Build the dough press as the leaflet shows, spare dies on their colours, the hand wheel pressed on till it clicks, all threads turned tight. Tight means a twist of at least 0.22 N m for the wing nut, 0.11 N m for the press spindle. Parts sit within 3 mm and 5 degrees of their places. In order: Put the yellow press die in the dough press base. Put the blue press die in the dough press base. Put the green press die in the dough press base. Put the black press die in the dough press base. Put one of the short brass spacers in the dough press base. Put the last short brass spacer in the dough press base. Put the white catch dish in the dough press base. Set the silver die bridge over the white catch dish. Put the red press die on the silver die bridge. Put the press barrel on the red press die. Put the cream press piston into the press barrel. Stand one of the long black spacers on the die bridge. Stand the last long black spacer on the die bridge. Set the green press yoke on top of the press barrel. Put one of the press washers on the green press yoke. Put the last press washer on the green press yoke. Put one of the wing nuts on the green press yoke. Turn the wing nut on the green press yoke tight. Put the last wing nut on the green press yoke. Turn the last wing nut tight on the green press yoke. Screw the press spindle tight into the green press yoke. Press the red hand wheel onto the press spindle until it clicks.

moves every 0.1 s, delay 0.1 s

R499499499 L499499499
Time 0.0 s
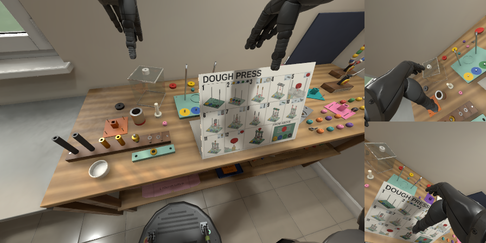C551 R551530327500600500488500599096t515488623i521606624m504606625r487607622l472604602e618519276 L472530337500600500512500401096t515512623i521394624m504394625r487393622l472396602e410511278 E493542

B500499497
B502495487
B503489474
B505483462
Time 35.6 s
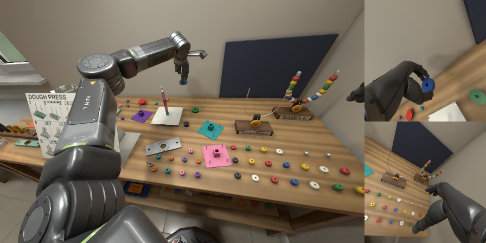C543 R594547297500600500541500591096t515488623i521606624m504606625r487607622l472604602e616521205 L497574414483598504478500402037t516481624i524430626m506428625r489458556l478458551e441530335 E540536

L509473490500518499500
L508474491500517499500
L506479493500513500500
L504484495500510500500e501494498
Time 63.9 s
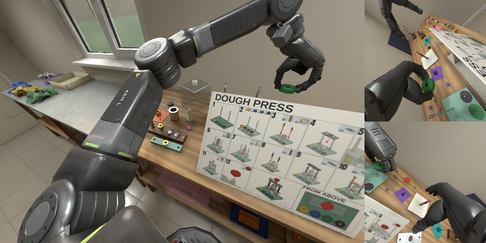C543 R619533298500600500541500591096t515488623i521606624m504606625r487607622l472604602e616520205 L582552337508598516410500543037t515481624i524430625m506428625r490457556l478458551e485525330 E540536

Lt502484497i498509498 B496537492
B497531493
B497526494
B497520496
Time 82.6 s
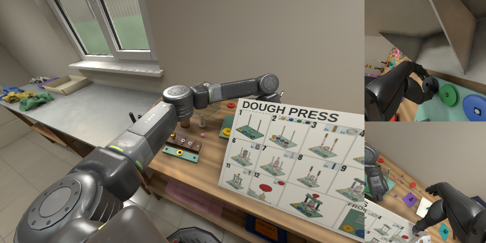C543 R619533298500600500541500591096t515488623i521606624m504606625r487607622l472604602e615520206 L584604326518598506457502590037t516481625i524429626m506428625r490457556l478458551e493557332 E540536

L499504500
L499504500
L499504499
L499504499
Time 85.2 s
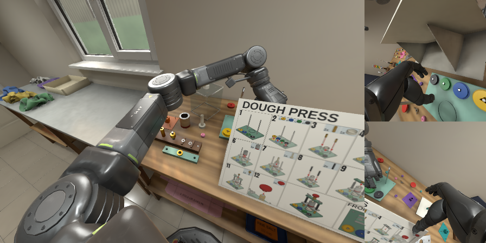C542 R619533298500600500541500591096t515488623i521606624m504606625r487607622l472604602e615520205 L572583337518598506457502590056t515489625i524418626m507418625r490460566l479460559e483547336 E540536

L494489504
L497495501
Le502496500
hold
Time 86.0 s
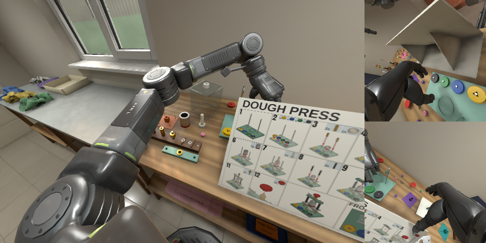C543 R619532298500600500541500591096t515488623i521606624m504606625r487607622l472604602e615520205 L569577339518598506457502590056t515489625i524418626m507418625r490460566l478461560e481543336 E540536

L499500498
hold
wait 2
R499496499 L499496499
R498491498e499496502 L499491499e506506497
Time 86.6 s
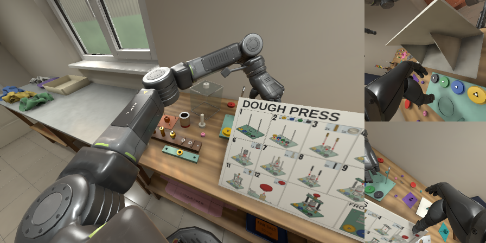C543 R619533298500600500541500591096t515488623i521606624m504606625r487607622l472604602e615520205 L569578339518598506457502590056t515489625i524418626m507418625r490460566l478461560e481544336 E540536

R497483498e498491502 L499483499e508506494
R497477498501500499500e496485502 L499477498501500499500e509500491
R498474498e495481503 L498474499e510492489
R499469498e493477504 L499470499e512486487
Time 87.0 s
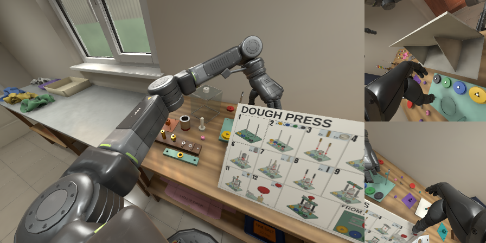C542 R621532299500600500541500591096t515488623i521606624m504606625r487607622l472604602e616522208 L571577341518598506457502590056t515489625i524418626m507418625r490460566l478461560e485550336 E540536

R499471499e493476503 L499472500e511483488
R499475500e494478503 L499475499e510482489
R500478500e495479502 L499477499e508481489
R500476500e495477502 L499476499e508479489
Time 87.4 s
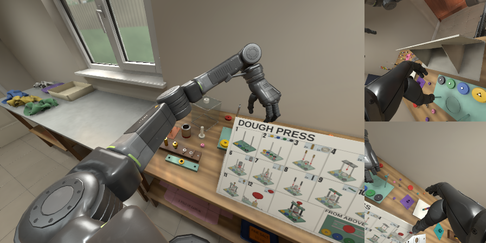C540 R624532303501600501541499591096t515488623i521606624m504606625r487607622l472604602e617523213 L574577345518598507457502590056t515489625i524418626m507418625r490460566l478461560e493555337 E540536

R499476500e495476501 L499476499e508478489
R499476500e495477502 L499476500e508477490
R499476500e495477502 L499476500e508477490
R499477500500500500500e496478502 L499477500500500500500e508477491
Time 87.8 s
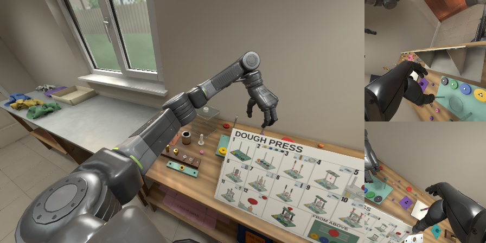C538 R627534306501600500542499591096t515488623i521606624m504606625r487607622l472604602e618524216 L577579348518598507457502590056t515489625i524418626m507418625r490460566l478461560e498556336 E540536

R499478500e496478502 L499478499e508477491
R500477500e497478502 L499477499e508477491
R500476500500500500500e497477502 L500476499500500500500e508477491
R499480500e498480502 L499481499e507480492
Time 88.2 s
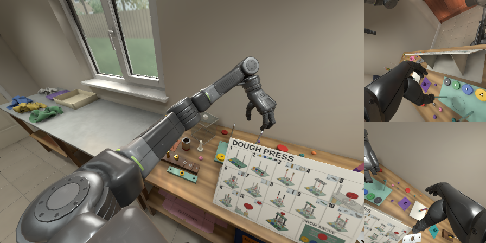C537 R630535309501600500542499591096t515488623i521606624m504606625r487607622l472604602e618526219 L580580351518598506458502591056t515489625i524418626m507418625r490460566l478461560e503559335 E540536

R499486500e500485501 L499486500e506486494
R499493500 Le506494495
R499498499
hold
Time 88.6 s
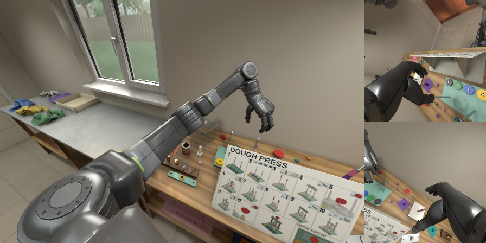C537 R631538311500600500542500591096t515488623i521606624m504606625r487607622l472604602e619528220 L581583353518598506458502591056t515489625i524418626m507418625r490460566l478461560e506562334 E540536

hold
R498497499500500500500
hold
L497495499500499500500t500497500i500504500m500504500
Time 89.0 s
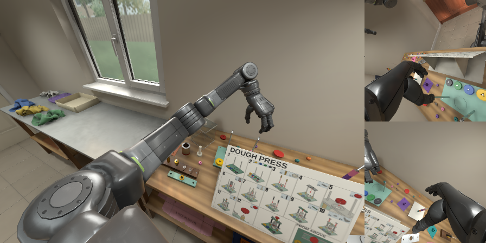C537 R631538311500600500542500591096t515488623i521606624m504606625r487607622l472604602e619528220 L581583352518598506458502591056t515489625i524418626m507418625r490460566l478461560e506562334 E540536

L495487499t500491500i500509500m500510500
L488483500499496501500t500489500i500512500m500512500e489494507
L474493501499490501500t499489500i500505500m500505500e469512517
L460509502498484501500t500496500i500506500m500505500e451534521
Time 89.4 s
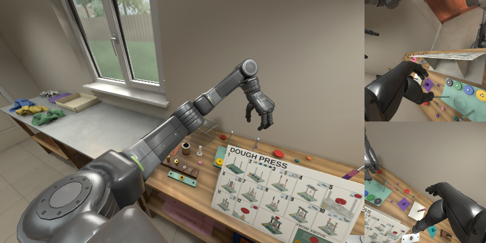C537 R631538311500600500542500591096t515488623i521606624m504606625r487607622l472604602e619528220 L579579352517598506456502590040t515482625i524426626m507427626r490460566l478461560e504561335 E540536

L452521503497482501500i500501500m500501500
L449526503497481501500t500495499i500505499m500505499l501499499
L450528502497481501500t500498499i500502499m500501499l501500500
L451528502497481501500t500499500i500501500
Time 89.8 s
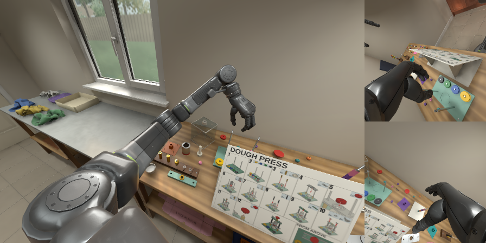C537 R631537311500600500542500591096t515488623i521606624m504606625r487607622l472604602e619528220 L562586354514599507435504576030t515476625i524431625m507431625r490460566l479461560e483576342 E540536

L452527502497481502500m500499500
L452527502497481502500
L453527502497481502500
L452528502497481502500e443517484
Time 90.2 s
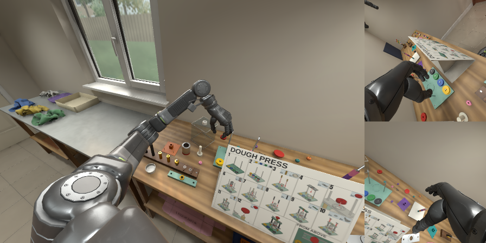C537 R631537311500600500542500591096t515488623i521606624m504606625r487607622l472604602e619528220 L543597355510599507417505556029t515475625i524432625m507432625r490460566l479461560e458587341 E540536

L451528502498481502500e443513481
L451528502498481502500
L453527502498481501500
L453527503497481501500
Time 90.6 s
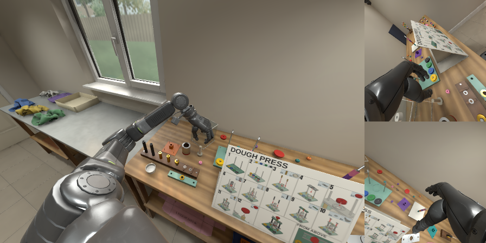C537 R631537311500600500542500591096t515488623i521606624m504606625r487607622l472604602e620528220 L523609356506600506405504532029t515475625i524432625m507432625r490460566l479461560e435592333 E540536

L452528503497480502500
L454527502497481502500
L459523501498484502500
L464521501498486502500e467472480
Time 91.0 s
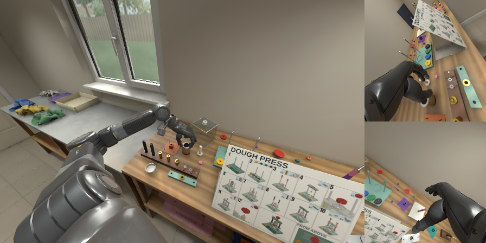C537 R631537311500600500542500591096t515488623i521606624m504606625r487607622l472604602e620528221 L504620358504600503400503505029t515475625i524432625m507432625r490460566l479461560e412585323 E540536

L467520501498487501500e476493477
L463523500498485501500e481520467
L462524500498485502500e484529464
L469521500499488502500
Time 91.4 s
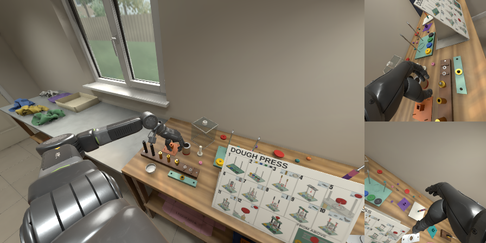C537 R631537311500600500542500591096t515488623i521606624m504606625r487607622l472604602e620528221 L490629359502600501401502485029t515475625i524432625m507432625r490460566l479461560e401582313 E540536

L482516500500493502500
hold
hold
hold
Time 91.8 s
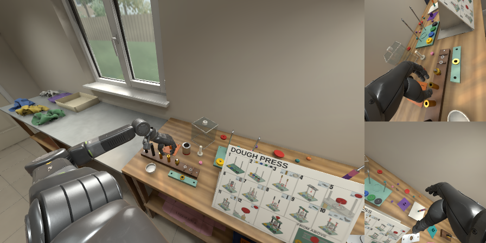C537 R631537311500600500542500591096t515488623i521606624m504606625r487607622l472604602e620528221 L481636359500600500404500473029t515475625i524432625m507432625r490460566l479461560e399588305 E540536

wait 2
L500499499
hold
L502499499
hold
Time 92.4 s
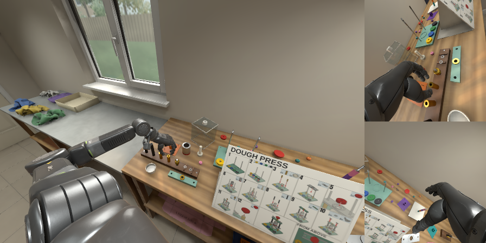C537 R631537311500600500542500591096t515488623i521606624m504606625r487607622l472604602e620528221 L481636359500600500404500473029t515475625i524432625m507432625r490460566l479461560e398588305 E540536

hold
hold
L501505499
L502511499
